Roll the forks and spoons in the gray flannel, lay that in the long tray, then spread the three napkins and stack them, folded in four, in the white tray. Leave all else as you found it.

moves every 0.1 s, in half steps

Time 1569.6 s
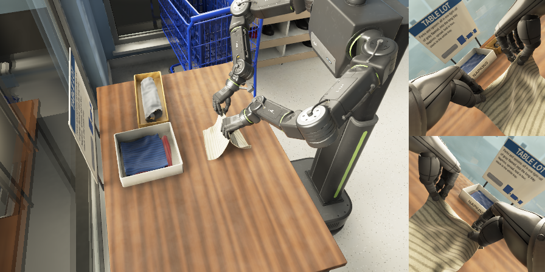C546 R511738510494598481411486457000t515527604i518539605m506538605r489539603l477540592e538671599 L517738483486598513599514501000t515471605i519459605m505459606r489461603l477460592e576664416

R490454499495498509500 L492454498501500511500
R490454499495498509500 L490454497500498508500
R490454499495498509500 L490454497500498508500e500478494
R488452499495496509500 L490454497500498508500e500476494
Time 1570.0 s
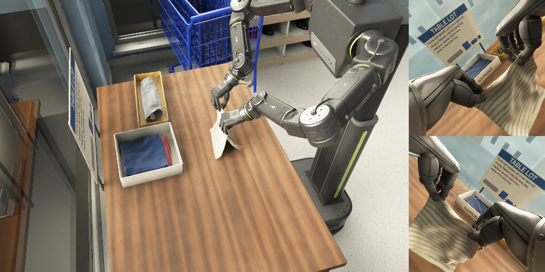C546 R509730509489597479412481457000t515527604i518539605m506538605r489539603l477540592e538669601 L515731482481597513598519502000t515471605i519459605m505459606r489461603l477460592e576661415

R488454499495496509500 L490454497499500510500e499478496
R488454499495498509500 L490454497499500510500e502480494
R486456498495498509500 L487456496499500510500e502482494
R480458498497500510500 L483458495500500513500e501484496
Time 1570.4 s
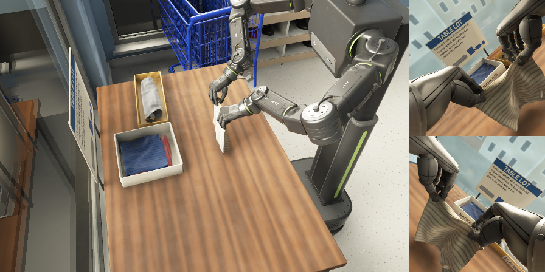C546 R506723509485596476414475456000t515527604i518539605m506538605r489539603l477540592e538665603 L513723482476596513597524502000t515471605i519459605m505459606r489461603l477460592e577657413

R476460495497500512500 L477460493500500513500e501486496
R470462495495500511500 L473462494500500513500
R468464495495500511500 L469464493499500512500
R466466496495500511500 L469466493499500512500
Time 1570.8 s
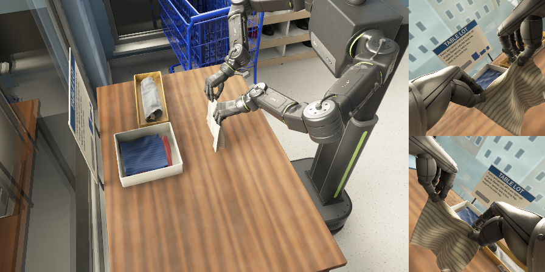C546 R501717508479594474415469456000t515527604i518539605m506538605r489539603l477540592e538663603 L508717481469594513595531502000t515471605i519459605m505459606r489461603l477460592e577655413

R464466494494500513500 L468466495498500514500
R464466494494500513500 L469464493498500514500
R466466494494500513500e494488492 L467464492498500514500
R466466494494500513500 L467464492498500514500
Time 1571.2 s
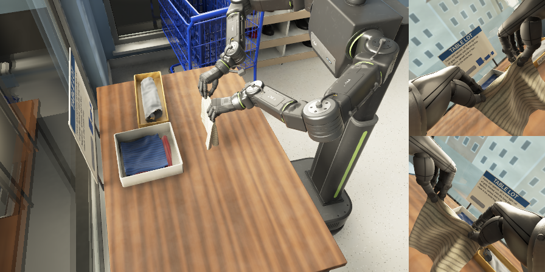C546 R495711507473592471418462457000t515527604i518539605m506538605r489539603l477540592e537662603 L502711479462592512593538502000t515471605i519459605m505459606r489461603l477460592e576654413

R466464494494500513500 L467466492500500513500
R466466494495500511500 L467466492500500513500
R464464494495500511500 L467466492500500515500e491492508
R466464494494500513500 L469466493498498514500
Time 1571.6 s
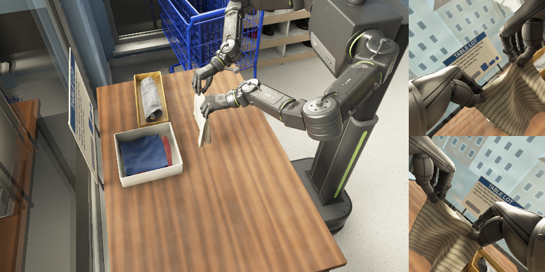C546 R489706506468589469420456458000t515527604i518539605m506538605r489539603l477540592e536660602 L496706478457589512590544502000t515471605i519459605m505459606r489461603l477460592e576653413

R466466494494500513500 L469466493498498514500
R470470495495502511500 L471468493499500512500
R472472496495500509500 L474472495499500510500
R480478498496500507500 L482478497500500508500
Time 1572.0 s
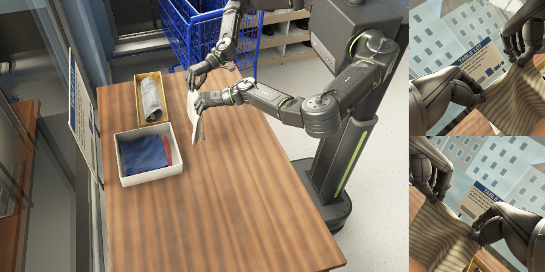C546 R482700504461586466423450460000t515527604i518539605m506538605r489539603l477540592e536660601 L490700477450586511586551502000t515471605i519459605m505459606r489461603l477460592e575651414

R486484498498500506500 L488484497500500506500
L494490498
hold
hold
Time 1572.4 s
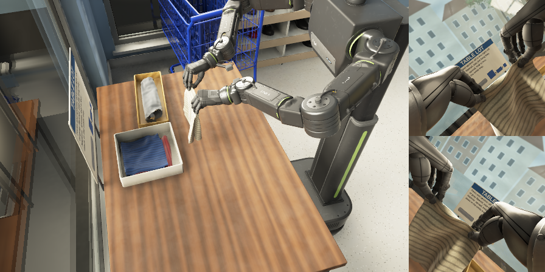C546 R480698504459584465425447461000t515527604i518539605m506538605r489539603l477540592e536659600 L488699477447584511585553502000t515471605i519459605m505459606r489461603l477460592e575651414

hold
hold
hold
R502496501e498498499 Le498500501
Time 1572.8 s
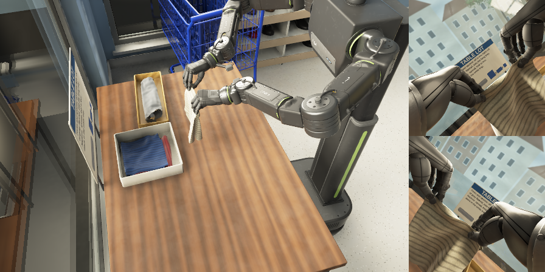C546 R480698504459584465425447461000t515527604i518539605m506538605r489539603l477540592e536659600 L488699477447584511585553502000t515471605i519459605m505459606r489461603l477460592e575651415

L502496501
Re498504499 Le498504499
Re498508501 Le500508500
Re498512501 Le501514498
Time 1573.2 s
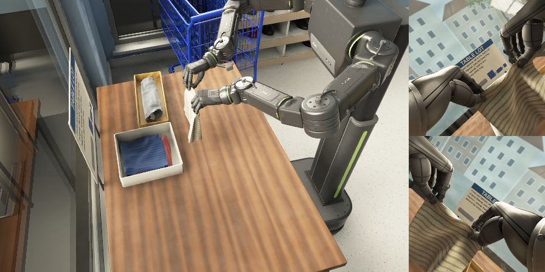C546 R480698504459584465425447461000t515527604i518539605m506538605r489539603l477540592e535660601 L488698477447584511585553502000t515471605i519459605m505459606r489461603l477460592e575652414

Re497514503 Le501514498
Re497516503 Le501516496
Re497518503 Le503518497
Re497518503 Le503518497
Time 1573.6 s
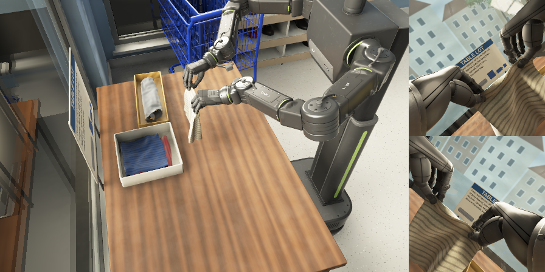C546 R480698504459584465425447461000t515527604i518539605m506538605r489539603l477540592e535662601 L488698477447584511585553502000t515471605i519459605m505459606r489461603l477460592e575654414

Re498520501 Le503520497
Re499520502 Le505518497
Re499520502 Le504520499
Re499522502 Le504522499
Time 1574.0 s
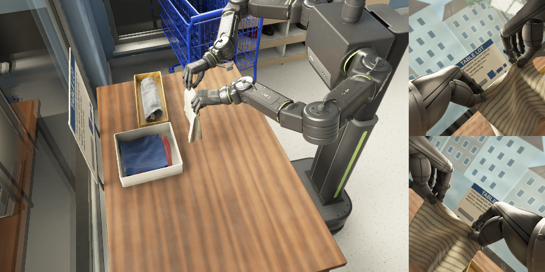C546 R480698504459584465425447461000t515527604i518539605m506538605r489539603l477540592e535666602 L488698477447584511585553502000t515471605i519459605m505459606r489461603l477460592e576657413

Re499522502 Le504524499
Re500522500 Le504522499
Re500520500 Le504520501
Re500520500 Le504520501
